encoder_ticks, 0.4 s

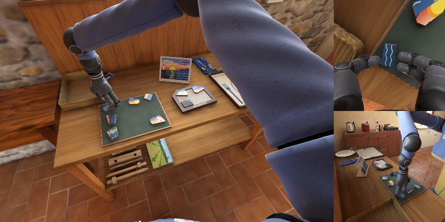R joints 106 -9 -115 81 -65 19 -48, 720 280 40, 0 0 -100, -65 -76 0, 40, tips 0 -32 159, 15 30 160, -15 30 160. Torso joints 584. Camera 135 -5 627, 66 -4 -75, -5 -100 0
3249,1942,745,2975,1306,2265,1500,40,0,-32,159,15,30,160,-15,30,160,584

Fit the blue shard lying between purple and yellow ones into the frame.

3236,1940,739,2971,1311,2255,1503,40,0,-32,159,15,30,160,-15,31,160,584
